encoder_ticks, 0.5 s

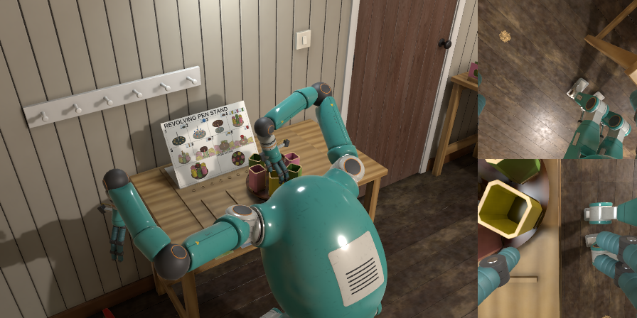R joints 156 52 -83 124 -49 95 104, 301 -70 984, -1 -24 -97, -100 4 0, 67, tips 0 -43 145, 12 42 146, -12 42 147. L joints 116 141 -66 108 -65 110 -53, 262 548 1009, 0 0 -100, 61 -79 0, 126, tips 0 75 145, 12 -74 147, -12 -74 147. Torso joints 331. Base. Camera -827 817 1998, 71 -45 -55, -56 -83 -3
3825,2642,1107,3457,1490,3124,3229,67,0,-43,145,12,42,146,-12,42,147,3366,3657,1299,3278,1306,3295,1449,126,0,75,145,12,-74,147,-12,-74,147,331,0,0,2048

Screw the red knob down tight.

done
